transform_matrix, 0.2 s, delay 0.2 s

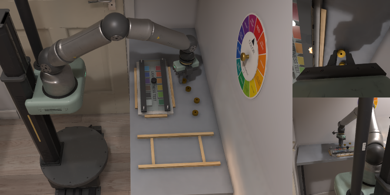R 628 21 16, 0 0 -100, 96 30 0, 26. Base. Camera 406 -1027 1103, 3 66 -75, 100 -4 0
matrix: -0.295 0.955 0.002 0.628 0.955 0.295 0.000 0.021 -0.001 0.001 -1.000 0.016; gripper: 0.026
base: 0.000 0.000 0.000

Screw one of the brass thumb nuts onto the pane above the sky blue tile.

matrix: -0.563 0.826 -0.002 0.622 0.826 0.563 -0.001 0.024 0.000 -0.002 -1.000 0.075; gripper: 0.014
